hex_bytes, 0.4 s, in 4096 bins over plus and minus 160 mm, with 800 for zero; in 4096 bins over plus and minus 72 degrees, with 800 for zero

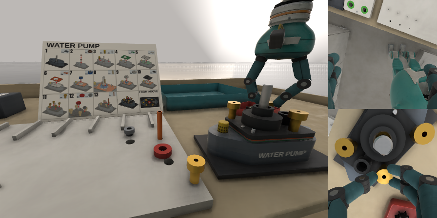R 237 78 303, 1 100 -1, -74 1 67, 15, tips 0 -16 144, 12 15 146, -12 16 146. L -355 -209 -18, 0 100 0, 88 0 48, 126, tips 0 75 145, 12 -74 147, -12 -74 147. Base. Head -29 18. Camera 189, 0 31 95, 100 0 0

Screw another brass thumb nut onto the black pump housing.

80A80E8007F77FCC80FF7800800800800800800800800800800800800800800800000800800800800800800800800800800800800800800
